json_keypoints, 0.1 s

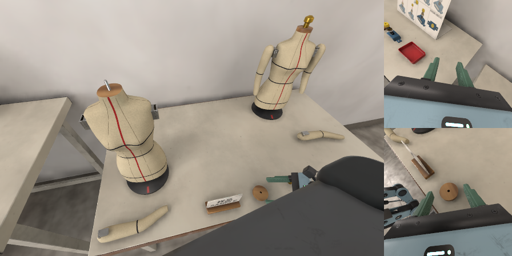R 275 -361 46, 52 59 -62, 75 -66 0, 73. L 546 416 362, 76 33 -56, 39 -92 -2, 42. Base. Head -22 48. Camera 190 -29 602, 62 -25 -74, -37 -93 0
{"right": {"points": [212.7, -431.3, 120.5, 239.9, -330.1, 45.8, 309.7, -391.3, 46.1]}, "left": {"points": [455.1, 375.8, 428.5, 558.4, 387.5, 361.1, 534.4, 444.4, 362.5]}, "base": [0.0, 0.0, 0.000], "head": [-0.380, 0.838]}

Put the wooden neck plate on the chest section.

{"right": {"points": [213.8, -429.5, 118.7, 241.0, -328.3, 44.0, 310.9, -389.5, 44.2]}, "left": {"points": [455.0, 376.0, 428.3, 558.3, 387.7, 360.9, 534.4, 444.6, 362.3]}, "base": [0.0, -0.1, 0.000], "head": [-0.378, 0.839]}
